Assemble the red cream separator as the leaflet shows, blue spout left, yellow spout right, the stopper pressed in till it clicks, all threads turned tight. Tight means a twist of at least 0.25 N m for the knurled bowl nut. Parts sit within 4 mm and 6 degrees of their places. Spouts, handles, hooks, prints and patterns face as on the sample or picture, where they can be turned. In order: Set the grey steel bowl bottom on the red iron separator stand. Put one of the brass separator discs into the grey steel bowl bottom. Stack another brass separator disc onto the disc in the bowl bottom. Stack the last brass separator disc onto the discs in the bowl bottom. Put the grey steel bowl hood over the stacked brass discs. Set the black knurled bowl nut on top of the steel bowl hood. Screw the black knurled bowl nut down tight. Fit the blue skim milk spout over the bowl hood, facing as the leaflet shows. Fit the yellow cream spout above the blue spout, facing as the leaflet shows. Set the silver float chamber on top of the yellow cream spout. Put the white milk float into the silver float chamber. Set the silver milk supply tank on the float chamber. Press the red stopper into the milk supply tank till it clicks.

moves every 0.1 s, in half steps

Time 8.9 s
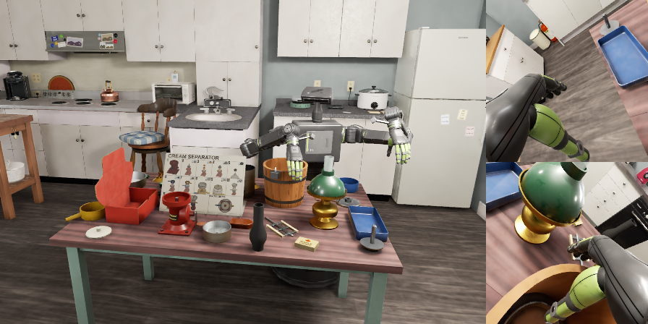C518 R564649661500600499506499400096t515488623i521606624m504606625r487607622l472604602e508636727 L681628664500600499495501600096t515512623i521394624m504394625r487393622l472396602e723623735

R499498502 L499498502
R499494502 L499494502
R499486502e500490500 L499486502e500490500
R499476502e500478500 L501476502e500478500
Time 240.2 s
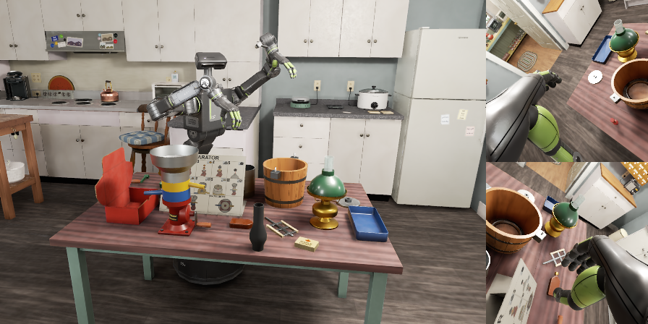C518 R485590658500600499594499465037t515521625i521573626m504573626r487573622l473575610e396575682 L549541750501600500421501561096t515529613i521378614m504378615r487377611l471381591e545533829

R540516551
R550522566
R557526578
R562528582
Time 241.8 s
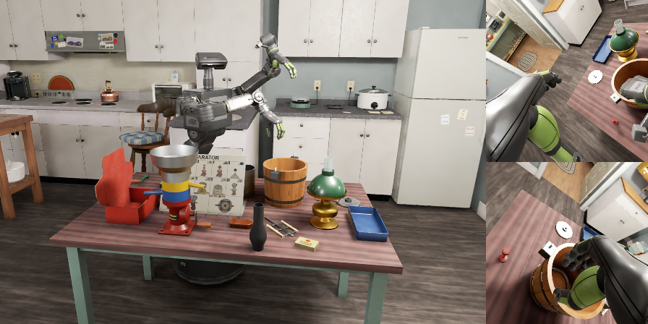C518 R544615718500600500595500468037t515521625i521573626m504573626r487573622l473575610e452578688 L549541750501600500421501561096t515529613i521378614m504378615r487377611l471381591e545533829

R573534564500498500500
R572538562
R569546559499498498500
R565554556499496498500
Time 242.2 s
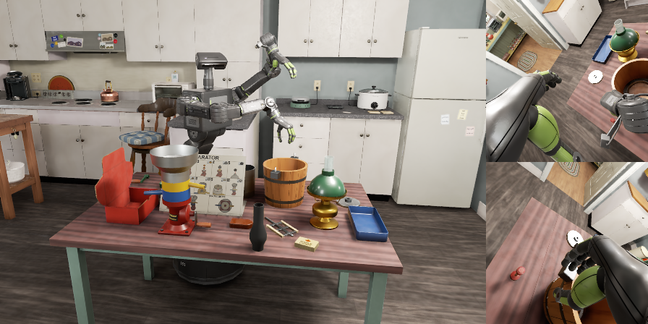C518 R560625732500600499595500470037t515521625i521573626m504573626r487573622l473575610e468582699 L549541750501600500421501561096t515529613i521378614m504378615r487377611l471381591e545533829

R558564552
R547578540e541538547
R532588528501498498500e529542537
R517596515
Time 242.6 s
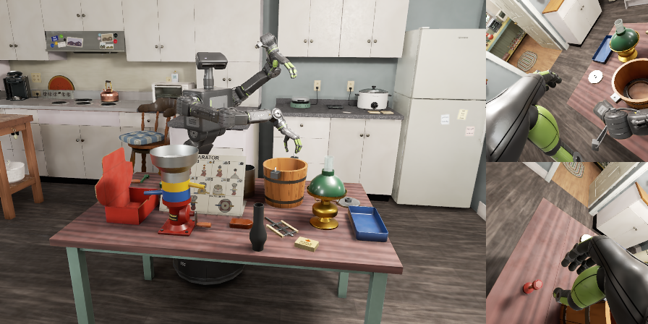C518 R570643740500600500596500471037t515521625i521573626m504573626r487573622l473575610e478590709 L550541750501600500421501561096t515529613i521378614m504378615r487377611l471381591e545533829

R506598508501498498500
R499584502
R498570501
R498550499
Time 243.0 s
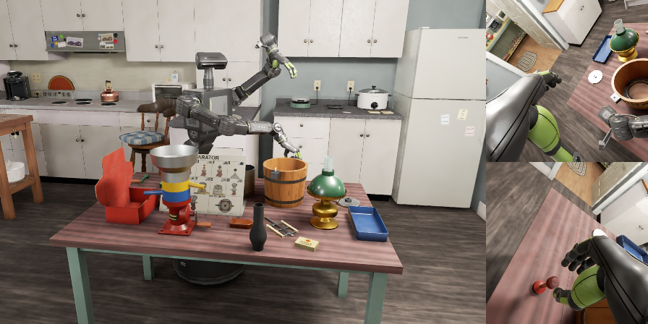C518 R570661740500600500596500472037t515521625i521573626m504573626r487573622l473575610e478601713 L549541750501600500421501561096t515529613i521378614m504378615r487377611l471381591e545533829

R496532499
R496514499
hold
hold
R498496501500498500500
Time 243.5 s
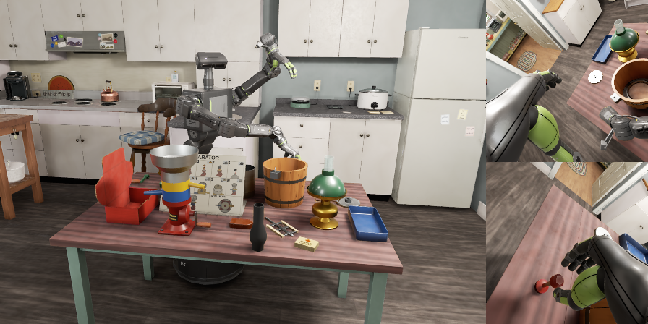C518 R570664740500600500596500472037t515521625i521573626m504573626r487573622l473575610e478603713 L549541750501600500421501561096t515529613i521378614m504378615r487377611l471381591e545533829

hold
R498500499
R497508497e500496500
R497518497e501506504
